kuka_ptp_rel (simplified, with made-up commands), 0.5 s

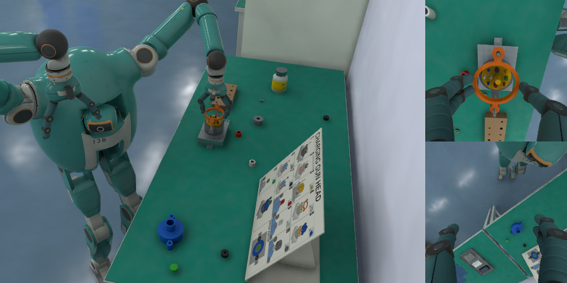R joints -6 147 55 101 -34 94 140, 322 -187 395, 0 0 -100, 0 100 0, 126, tips 0 -75 146, 12 74 147, -12 74 147. L joints 65 124 -62 136 106 -69 67, 268 411 128, 0 1 -100, -81 -58 0, 76, tips 0 48 145, 12 -45 146, -12 -45 146. Torso joints 467. Base. Camera 1214 -500 1067, -55 53 -64, 67 74 3

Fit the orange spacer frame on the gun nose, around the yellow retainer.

L: PTP_REL {A1 -1.41, A2 -0.99, A3 -1.07, A4 0.27, A5 -2.18, A6 1.87, A7 0.95}
L: GRIP(60.6)
